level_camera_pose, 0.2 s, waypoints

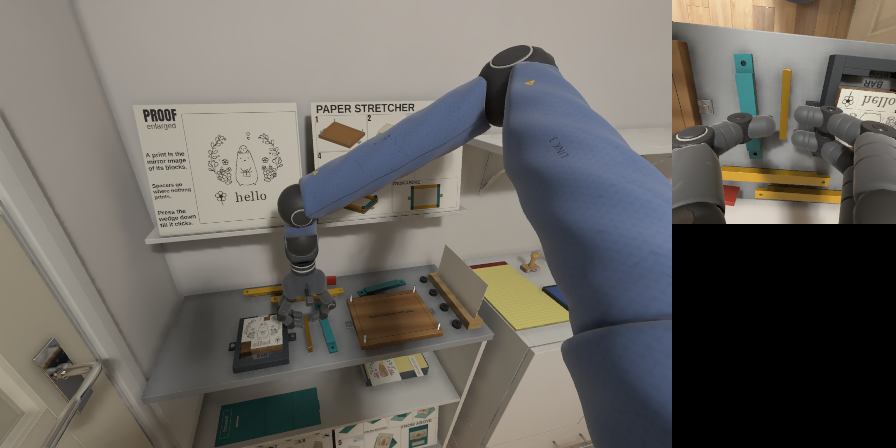R -81 582 527, 0 100 1, -98 0 -22, 18, tips 0 -21 159, 15 20 160, -15 19 160. Base. Head -16 28. Camera 641, 0 47 88, 100 0 0
R480645382500600501402500478018t500500500i500500500m500500500 B500500500 E500500

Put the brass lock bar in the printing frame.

R480649381500600501403500478018t500499500
